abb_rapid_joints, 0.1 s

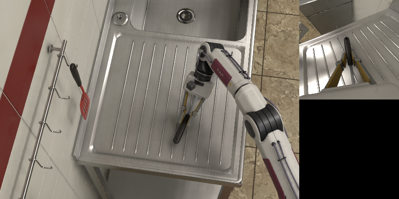R joints 11 60 50 -146 -99 45, 611 41 45, -31 63 -72, 87 49 5, 21. Camera 80 505 1761, 36 -21 -91, -58 -81 -4
MoveAbsJ [11.1,60.1,50.2,-145.8,-98.5,44.9], vmax, fine, tool0;
g_MoveTo 20.6;

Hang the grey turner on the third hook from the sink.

MoveAbsJ [10.4,50.0,64.9,-137.7,-88.0,46.4], vmax, fine, tool0;
g_MoveTo 0.0;
